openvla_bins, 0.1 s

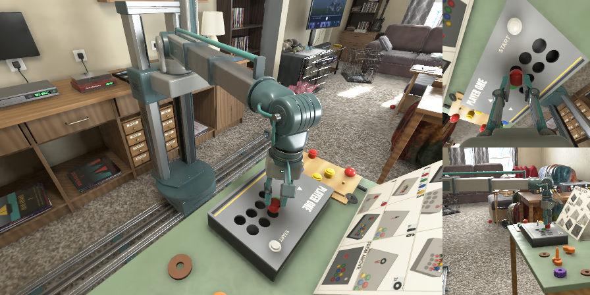R 134 126 524, -1 82 57, -99 -8 10, 24. Base. Camera 513, 1 -82 -57

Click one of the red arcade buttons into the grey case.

128 130 129 128 128 128 31 128 128 128
